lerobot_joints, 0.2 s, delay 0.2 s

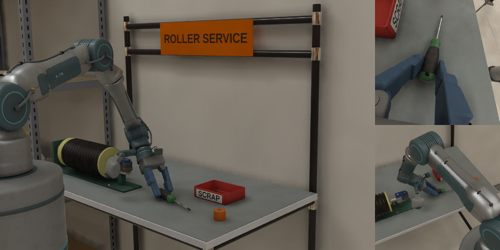R joints 5 68 80 -39 61 -32, 565 -185 22, -36 -52 -77, -83 56 1, 32. Torso joints 352. Base. Camera -959 -972 573, 90 40 -18, 40 -92 -2
{"j1.pos": 5.0, "j2.pos": 68.1, "j3.pos": 79.9, "j4.pos": -39.5, "j5.pos": 60.7, "j6.pos": -32.2, "grip.pos": 36, "t1.pos": 352.4, "forward.pos": 0.0, "left.pos": 0.0, "turn_left.pos": 0.0}

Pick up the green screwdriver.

{"j1.pos": 3.9, "j2.pos": 60.2, "j3.pos": 97.5, "j4.pos": -55.8, "j5.pos": 49.0, "j6.pos": -28.9, "grip.pos": 0, "t1.pos": 352.5, "forward.pos": 0.2, "left.pos": 0.0, "turn_left.pos": 0.0}
